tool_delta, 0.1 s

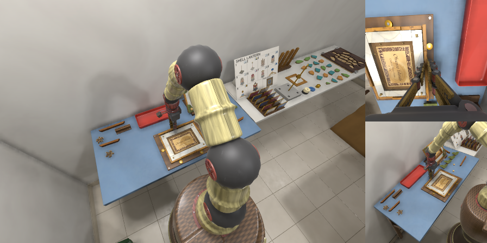R -53 838 558, 0 100 0, -44 0 90, 8. Base. Camera 899, 0 81 58, 100 0 0

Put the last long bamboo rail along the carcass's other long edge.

R501499505500500500492 B500500500
